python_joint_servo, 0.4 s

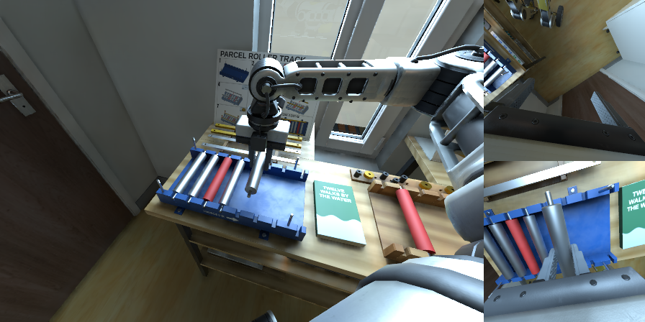R joints 95 52 -95 113 -87 88 100, 404 -204 123, -1 -1 -100, -64 -77 1, 27. L joints 151 63 -123 103 -60 107 -143, 360 329 340, 0 0 -100, 0 100 0, 110. Torso joints 421. Base. Head -23 44. Camera 116 -32 449, 67 -28 -69, -39 -92 0
right.servo_j([1.663, 0.909, -1.658, 1.973, -1.520, 1.544, 1.753])
right.gripper.move(0.027)
left.servo_j([2.644, 1.091, -2.142, 1.791, -1.042, 1.874, -2.498])
left.gripper.move(0.110)
torso.move(0.421)
base.move(0.000, 0.000, 0.000)
head.move(-0.400, 0.760)

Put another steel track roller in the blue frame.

right.servo_j([1.608, 0.821, -1.674, 1.909, -1.571, 1.493, 1.779])
right.gripper.move(0.000)
left.servo_j([2.643, 1.093, -2.142, 1.791, -1.042, 1.874, -2.498])
head.move(-0.399, 0.760)
